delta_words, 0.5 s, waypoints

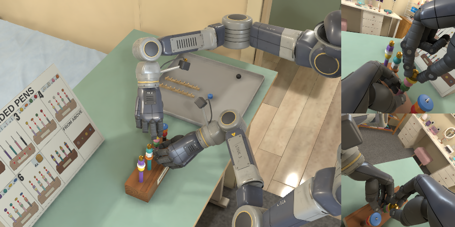R -43 954 904, 0 100 0, 7 0 -100, 7, tips 15 34 125, 25 55 126, 7 57 126, -10 40 66, -21 39 59. L -38 1026 899, -69 57 44, 54 0 84, 6, tips 15 -37 124, 21 -58 125, 4 -58 126, -12 -53 122, -27 -54 109. Base. Camera 1111, 0 70 72, 100 0 0

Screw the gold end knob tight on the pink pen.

R down 1 away 1 cw 33 close 7t501509498i498498498m500498498r500500497l500500497 L right 0 tipaway 0 close 6t502487496i499509496m500503499r500500500l500499500 B500500500
